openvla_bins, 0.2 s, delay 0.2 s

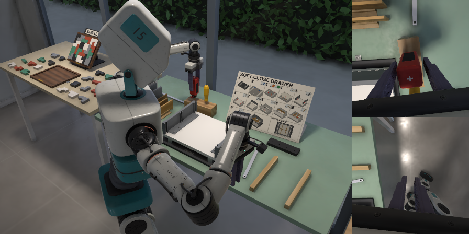R 211 229 1106, 3 83 56, -76 38 -53, 18. L 111 -185 1832, 4 83 56, 57 -48 67, 62. Base. Camera 1027, -4 -83 -56

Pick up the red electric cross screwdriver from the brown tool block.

128 128 128 128 128 128 36 128 132 131 128 128 128 123 128 128 128
